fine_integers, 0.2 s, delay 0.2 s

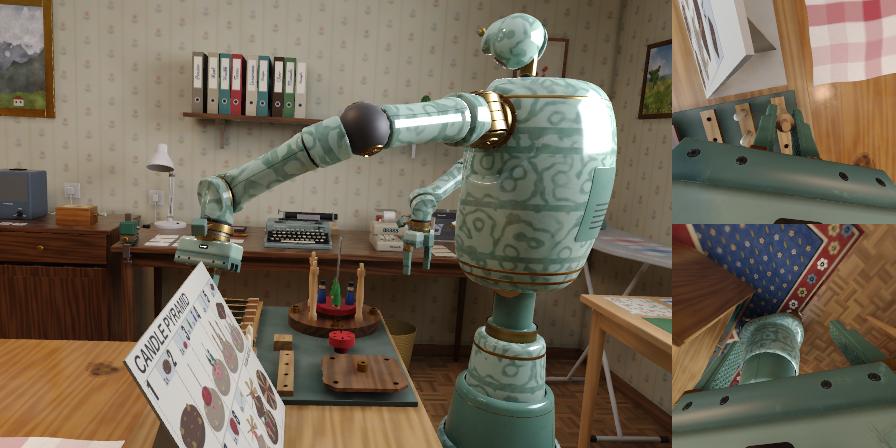R 370 -173 86, 0 1 -100, 0 -100 -1, 110. L 293 741 170, -11 32 -94, 94 33 0, 19. Base. Camera -486 1351 483, 61 -78 -15, -78 -62 5
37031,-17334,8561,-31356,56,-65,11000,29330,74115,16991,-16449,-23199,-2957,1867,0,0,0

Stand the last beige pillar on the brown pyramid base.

37043,-17335,8558,-31363,47,-38,11000,31303,69841,21024,-16750,-22982,-2943,0,1,4,0
